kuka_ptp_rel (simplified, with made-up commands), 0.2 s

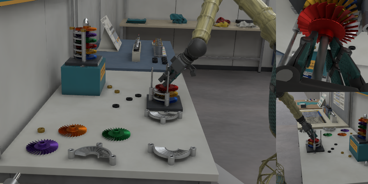R joints 143 44 25 140 -124 -66 123, 613 -299 125, 57 -30 -76, 46 89 -1, 27. Torso joints 565. Base. Camera 637 1351 579, 6 -95 -30, -100 -8 3

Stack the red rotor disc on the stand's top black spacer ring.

PTP_REL {A1 -0.03, A2 -0.04, A3 0.05, A4 0.06, A5 -0.38, A6 -0.18, A7 0.31}
GRIP(0.0)
